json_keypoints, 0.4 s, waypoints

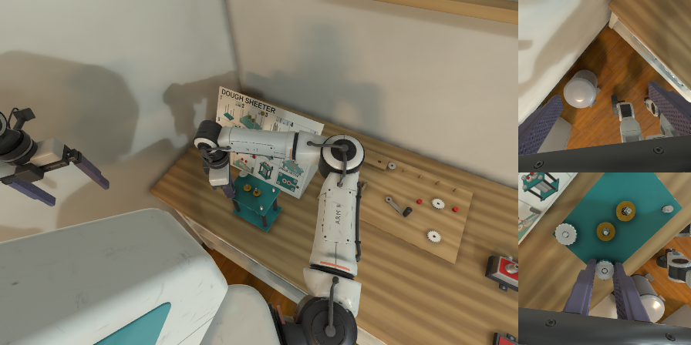R 479 -146 176, 0 0 -100, -97 24 0, 26. L 509 222 348, 0 0 -100, 0 -100 0, 128. Base. Camera 44 -180 890, 54 -8 -84, -30 -95 -10
{"right": {"points": [479.1, -145.4, 295.6, 501.3, -151.1, 175.7, 456.9, -140.2, 175.6]}, "left": {"points": [508.8, 222.5, 468.4, 508.9, 148.4, 348.4, 508.8, 296.4, 348.3]}, "base": [0.0, 0.0, 0.000]}

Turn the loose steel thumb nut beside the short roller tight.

{"right": {"points": [479.0, -145.4, 295.8, 508.4, -153.1, 175.9, 449.6, -138.2, 175.8]}, "left": {"points": [508.5, 223.4, 468.3, 508.5, 149.3, 348.4, 508.5, 297.3, 348.3]}, "base": [-0.4, 0.1, 0.000]}
